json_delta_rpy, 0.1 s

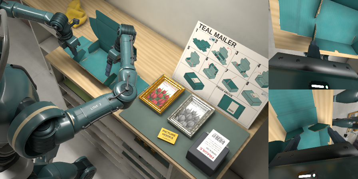R 509 -71 88, -31 8 -95, -95 -2 31, 95. L 455 154 83, 12 -7 -99, -3 -100 6, 0. Base. Camera -59 -721 1124, 42 40 -81, 67 -74 -1

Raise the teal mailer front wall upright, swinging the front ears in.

{}
